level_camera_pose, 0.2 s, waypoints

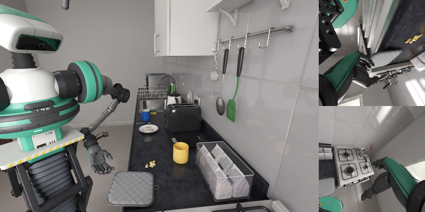R -178 -125 394, 0 100 0, 78 0 -63, 96, tips 15 -12 123, 21 106 124, 4 106 125, -13 107 122, -28 104 102. L -231 468 624, 78 -11 -62, 0 -99 17, 35, tips 15 -22 124, 21 -72 125, 4 -72 125, -12 -73 122, -28 -74 109. Camera 550, 0 29 96, 100 1 0
R456469349500600500578500437096t500500500i500500500m500500500r500500500l500500500 L442617406578489438500401517035t500500500i500500500m500500500r500500500l500500500

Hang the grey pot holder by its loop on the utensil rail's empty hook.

R456469348 L440625407573498431503400506035
